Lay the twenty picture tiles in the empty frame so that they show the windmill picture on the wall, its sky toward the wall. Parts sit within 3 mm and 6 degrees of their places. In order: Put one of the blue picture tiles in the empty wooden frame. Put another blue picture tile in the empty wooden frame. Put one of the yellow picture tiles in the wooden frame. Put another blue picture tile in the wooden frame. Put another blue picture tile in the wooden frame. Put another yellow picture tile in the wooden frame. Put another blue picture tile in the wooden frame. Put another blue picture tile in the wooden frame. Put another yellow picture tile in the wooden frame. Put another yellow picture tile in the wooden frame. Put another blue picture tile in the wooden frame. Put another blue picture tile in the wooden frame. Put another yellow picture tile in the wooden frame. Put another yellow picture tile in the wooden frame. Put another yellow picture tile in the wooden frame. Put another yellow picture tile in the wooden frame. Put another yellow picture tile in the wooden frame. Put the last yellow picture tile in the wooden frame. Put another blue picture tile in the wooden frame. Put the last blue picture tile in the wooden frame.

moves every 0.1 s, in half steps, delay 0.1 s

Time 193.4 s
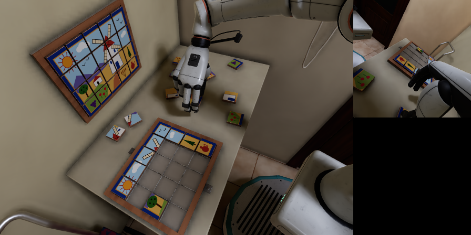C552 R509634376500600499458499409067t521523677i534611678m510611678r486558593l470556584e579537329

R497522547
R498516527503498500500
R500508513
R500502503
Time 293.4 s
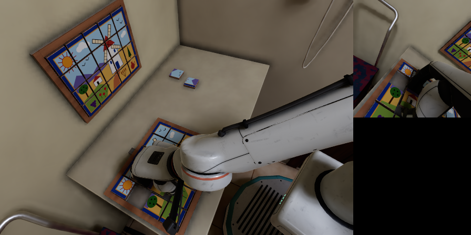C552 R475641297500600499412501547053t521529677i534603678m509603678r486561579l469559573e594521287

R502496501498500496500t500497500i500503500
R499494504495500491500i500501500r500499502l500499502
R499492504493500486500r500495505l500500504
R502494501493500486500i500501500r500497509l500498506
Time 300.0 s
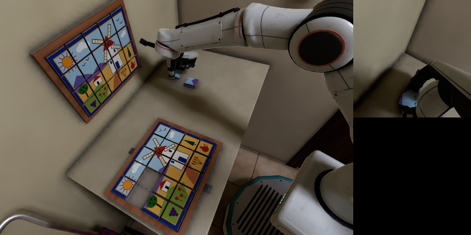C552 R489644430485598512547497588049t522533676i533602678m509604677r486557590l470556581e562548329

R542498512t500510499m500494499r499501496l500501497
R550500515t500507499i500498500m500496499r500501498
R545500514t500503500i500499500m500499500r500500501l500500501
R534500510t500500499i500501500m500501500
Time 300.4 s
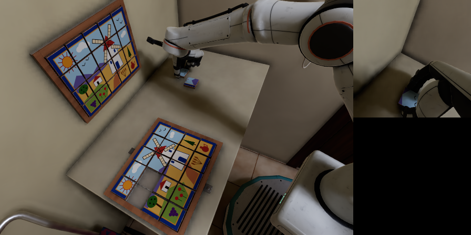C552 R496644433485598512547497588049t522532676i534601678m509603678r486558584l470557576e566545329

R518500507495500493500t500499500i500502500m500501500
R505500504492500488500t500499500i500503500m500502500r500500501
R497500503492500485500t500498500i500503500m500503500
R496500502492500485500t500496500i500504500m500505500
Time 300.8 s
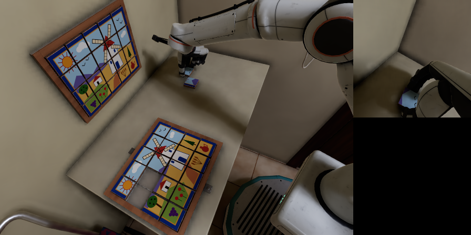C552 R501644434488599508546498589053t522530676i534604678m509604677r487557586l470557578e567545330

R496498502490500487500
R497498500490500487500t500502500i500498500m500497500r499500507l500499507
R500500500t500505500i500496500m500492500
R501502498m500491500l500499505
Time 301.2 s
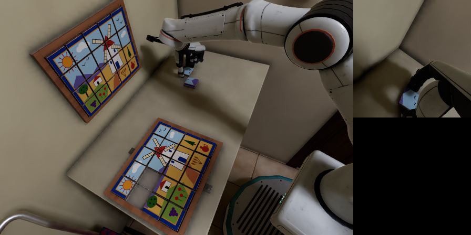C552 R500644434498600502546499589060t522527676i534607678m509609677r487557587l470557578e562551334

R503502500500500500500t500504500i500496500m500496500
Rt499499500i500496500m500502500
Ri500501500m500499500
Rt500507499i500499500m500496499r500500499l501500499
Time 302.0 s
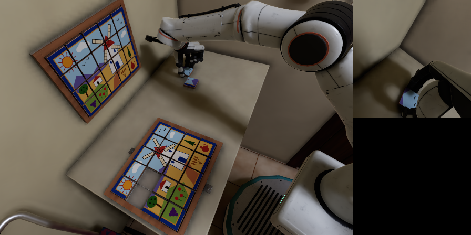C552 R500644434500600500546500589050t522530676i534602678m509602678r486557591l470556582e562552334

R503482500r500501496l501501497
R501470498m500490497r500501496l500501497
R500462497r500501496l500501497
R500462490500494500500
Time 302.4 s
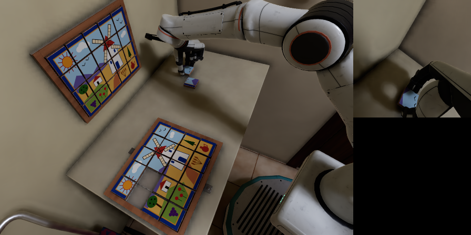C552 R500641434500600500546500589049t522531677i533602678m509602678r486558586l470558577e562551333

R498466480500488500500t501518496r500501496l500501497
R494472466500478500500
R491482454500470500500
R491492445500466500500r499502498l500501498
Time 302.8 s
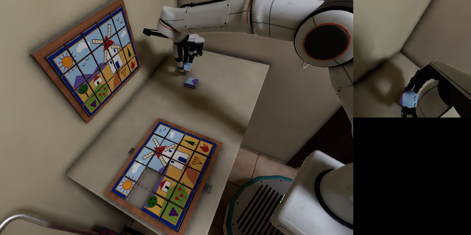C552 R499634430500600500538500593049t522531677i533602678m509602678r486558581l469559574e565545329

R489496441500464500500
R489496441500464500500
R489496441499462502500
R489498441499462502500
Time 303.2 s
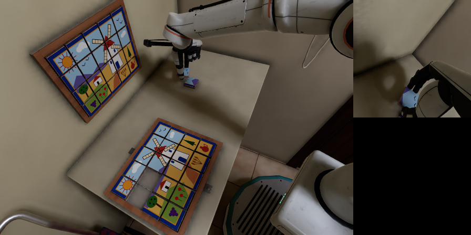C552 R496633418501600501511499599049t522531677i533602678m509602678r486560579l469560572e572536321

R489498441499462502500
R489496441499462502500
R489496441499462502500
R489498441499462502500
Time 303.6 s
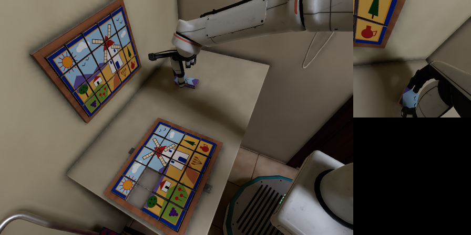C552 R493633405500600501482499598049t522531677i533602678m509602678r486560579l469560572e579530314

R489498441499464502500
R489496441497462500500
R490496443497462500500
R489496444499464502500
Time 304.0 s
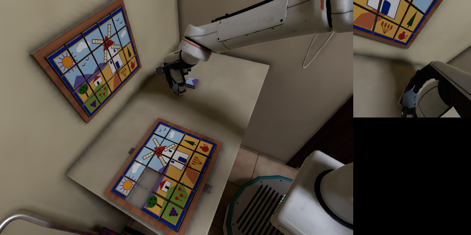C552 R490633392501600501454500589049t522531677i533602678m509602678r486560579l469560572e584526308

R491498445499466502500
R491498451499468502500
R493498455499470502500
R493496458497472500500
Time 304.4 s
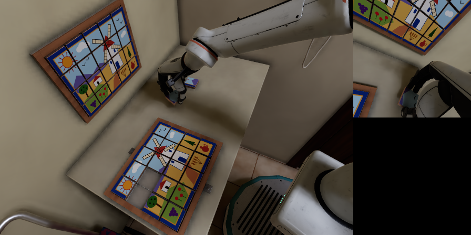C552 R487633380500600501432499574049t522531677i533602678m509602678r486560579l469560572e588524304

R492498460497474500500
R492496462497476500500
R492498462497476500500
R492498462499474502500
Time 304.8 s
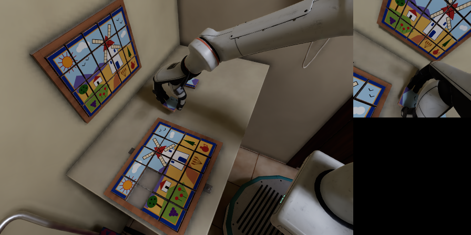C552 R485633371501600501419500558049t522531677i533602678m509602678r486560579l469560572e590523303

R493498461499474502500
R492496460497474500500
R490498458497474500500
R490498455497472500500
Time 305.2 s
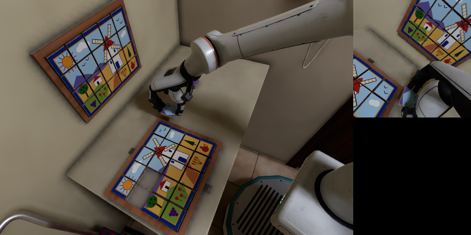C552 R483633363500600501409500541049t522531677i533602678m509602678r486560579l469560572e591523302

R491498454497470500500
R491496448497466500500
R489496447499464502500
R488498443499464502500
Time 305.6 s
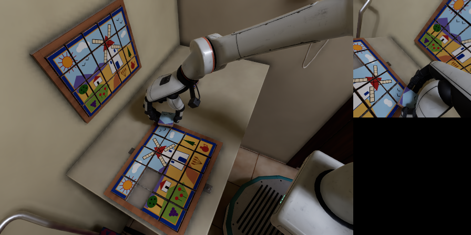C552 R480633353501600501402500519049t522531677i533602678m509602678r486560579l469560572e591523301

R489498441497462500500
R489498441497462500500
R486496442497462500500
R487498440497462500500
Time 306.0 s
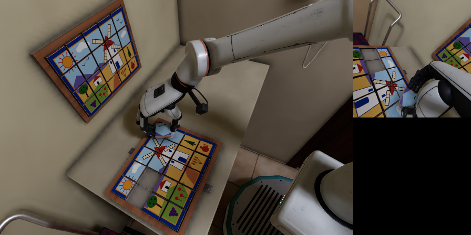C552 R477633342500600501400500494049t522531677i533602678m509602678r486560579l469560572e589523301

R489498441497462500500
R489498441497462500500
R487498440496462499500
R487498440496462499500
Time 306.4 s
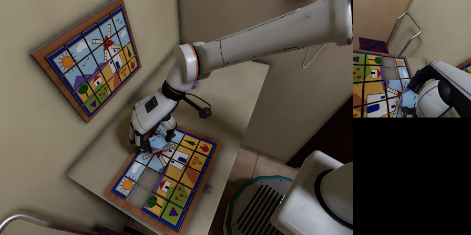C552 R474633329500600502406500465049t522531677i533602678m509602678r486560579l469560572e585524301

R488498443497462500500
R489498441498460499500
R488498443498462499500
R489498441497464500500
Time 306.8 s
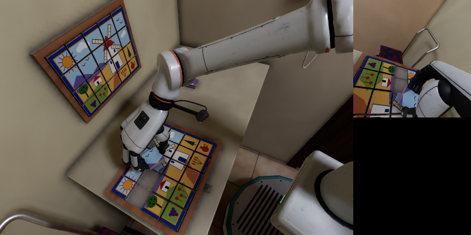C552 R470633314500600501423501436049t522531677i533602678m509602678r486560579l469560572e579527301

R490498443497464500500
R491502451497466500500
R492508457498472499500
R494510469498480499500
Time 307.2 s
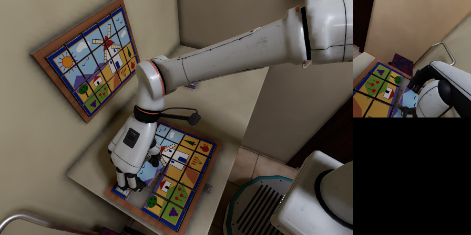C552 R467634302500600501443501417049t522531677i533602678m509602678r486560579l469560572e572530301

R498508480497488500500
hold
hold
R503496500500500500500
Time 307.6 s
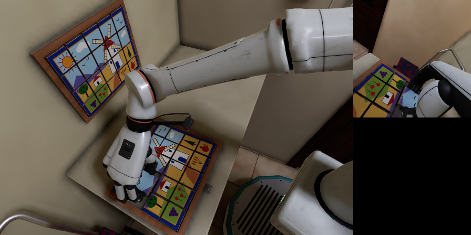C552 R466636297500600500452500412049t522531677i533602678m509602678r486560579l469560572e568532301

R503498500
hold
hold
hold
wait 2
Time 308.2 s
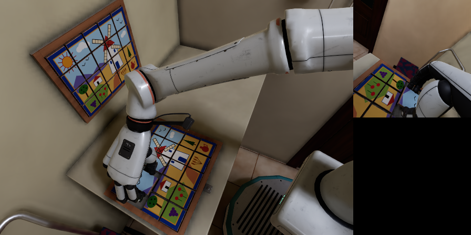C552 R466636297500600500452500412049t522531677i533602678m509602678r486560579l469560572e568532301

hold
R502508501502498501500
R499518502502496501500t501513498i500494499m499493498r500501500
R500520500t500504500i500498500m500498500
R501514498t500499500i500501500m500501500r500499500
R503504500t500499500i500502500r500499500
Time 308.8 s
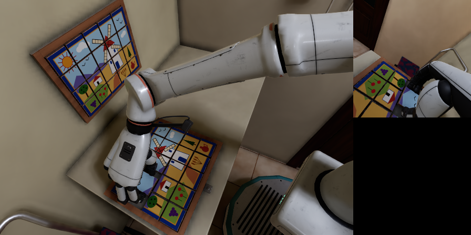C552 R465639298500600501454501411050t522530677i534602678m509602678r486561579l469560572e566533301

Rt500499500i500502500m500502500
R502496501503500500500t500498500i500503500m500502500
R503496500504500498500t500497500m500504500r500499503l500499502
R503494497508498496500i500502500r500496505l501496504
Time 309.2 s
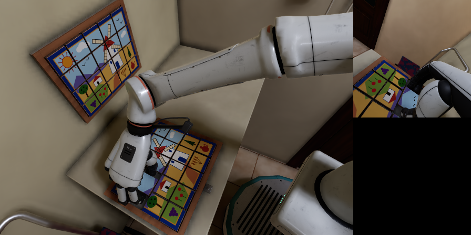C552 R466640298500600501454501411054t522528677i534604678m509604678r486560580l469560572e566534301

R501492496514500493500t500499500r500498508l501498505
R503492500516500493500l501498508
R505492507514500496500r500499505l501499507
R508494515507500498500r500500503l501499506
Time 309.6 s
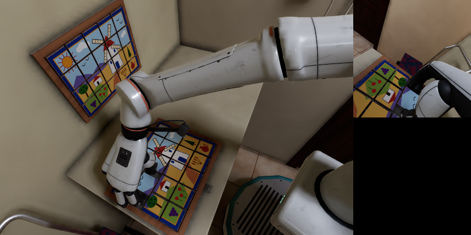C552 R466639298505599510455511412059t522526677i534606678m509607678r486557587l469557578e566533299

R512496520r500500503
R512498520r500500503
R510498513r500500503
Rr500501502
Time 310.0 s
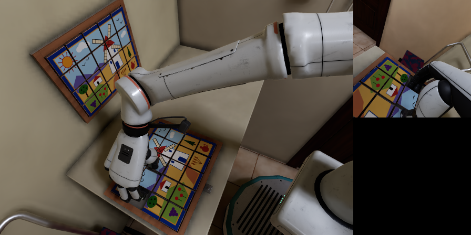C552 R468639302506599513455514412059t522526677i534606678m509607678r486556591l470556584e567533299

hold
hold
R503486503495500503500t500496500i500504500m500504500l500500501
R505476507486500507500
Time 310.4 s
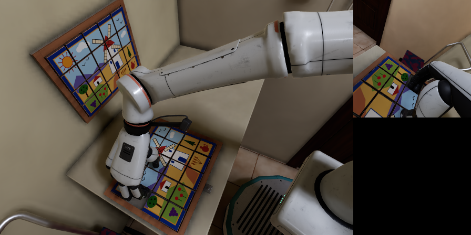C552 R468639302506599513455514412059t522526677i534606678m509607678r486557593l470556584e567533300

R511474522482500509500
R515482538482500509500
R521488559489500504500
R527492577
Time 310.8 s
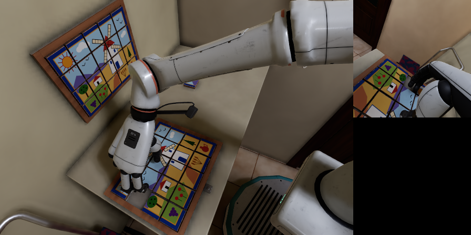C552 R469634305501600503454503411067t521522677i534610678m509611678r486557593l470556585e570532303

R531494591
R535498602
R535498605
R534500603501498498500
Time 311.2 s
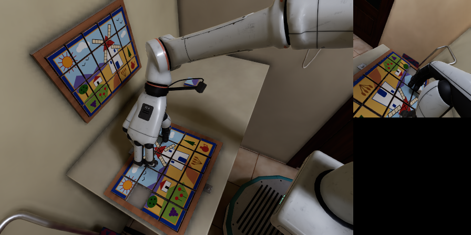C552 R476633325499600500454499411067t521522677i534610678m509611678r486557593l470556585e571533310

R534500603
R535500605
R535498605
R534498603
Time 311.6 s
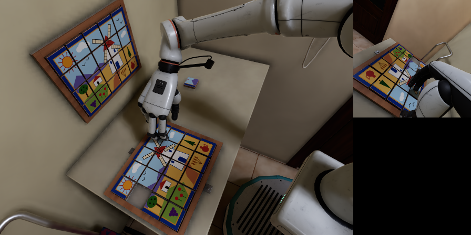C552 R483633348498600500455499411067t522522677i534610678m509611678r486557593l470556585e571536319

R534500603
R535500605501498498500
R535500605
R534500603
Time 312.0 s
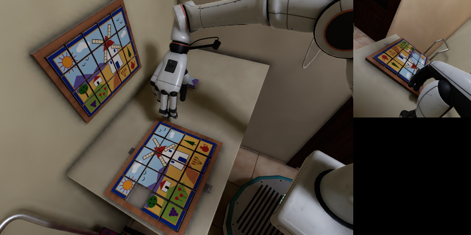C552 R491633370499600499456499410067t522522677i534610678m509611678r486557593l470556585e571543331

R535500605503500497500
R534500601
R532500599
R530504592501498498500
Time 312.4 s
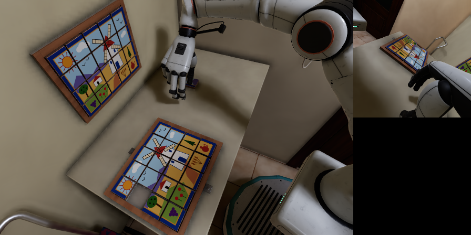C552 R499633393499600499456499410067t522522677i534610678m509611678r486557593l470556585e570554344

R527516577
R520528558
R512524539
R506514521
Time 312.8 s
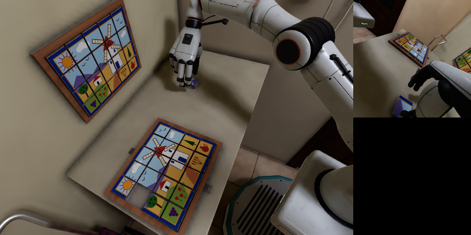C552 R505636410499600499456499410067t522522677i534610678m509611678r486557593l470556585e569570355

R502504507
hold
hold
hold
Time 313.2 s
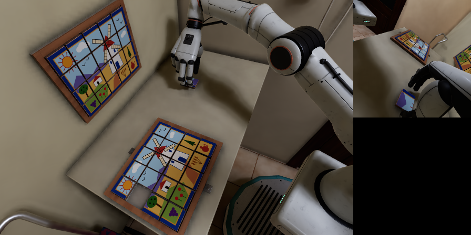C552 R506638413500600499456499410067t522522677i534610678m509611678r486557593l470556585e569575357

hold
hold
R501500496
hold
hold
